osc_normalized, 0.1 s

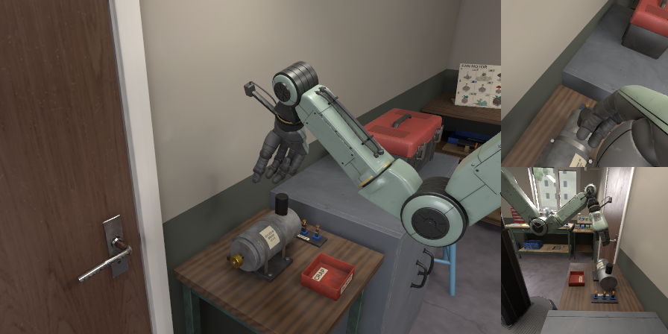R 657 181 274, 17 40 -90, 36 -88 -32, 54, tips 20 19 149, 30 92 150, 8 93 150, -13 48 80. Camera -16 660 673, 77 -49 -41, -54 -84 1

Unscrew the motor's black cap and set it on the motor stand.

[0.057, -0.113, -0.057, -0.019, 0.086, -0.034, 0.06, 0.000, 0.000, 0.000, 0.000, 0.000, 0.000, 0.000, 0.000, 0.000, 0.000, 0.000, 0.000]
